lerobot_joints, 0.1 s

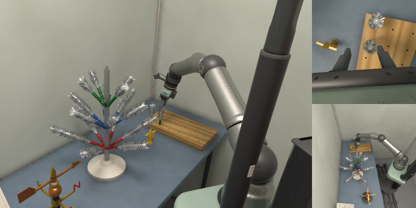R joints 3 58 0 59 15 55 -62, 754 12 128, 16 20 -97, 78 -62 -1, 58. Torso joints 547. Base. Camera -441 520 787, 83 -33 -45, -33 -94 8
{"j1.pos": 3.0, "j2.pos": 58.1, "j3.pos": 0.3, "j4.pos": 59.2, "j5.pos": 14.6, "j6.pos": 55.0, "j7.pos": -61.8, "grip.pos": 53, "t1.pos": 547.3, "forward.pos": 0.0, "left.pos": 0.0, "turn_left.pos": 0.0}

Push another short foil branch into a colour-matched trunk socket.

{"j1.pos": 3.6, "j2.pos": 62.6, "j3.pos": 0.6, "j4.pos": 55.8, "j5.pos": 14.6, "j6.pos": 53.4, "j7.pos": -62.3, "grip.pos": 53, "t1.pos": 547.3, "forward.pos": 0.0, "left.pos": 0.0, "turn_left.pos": 0.0}
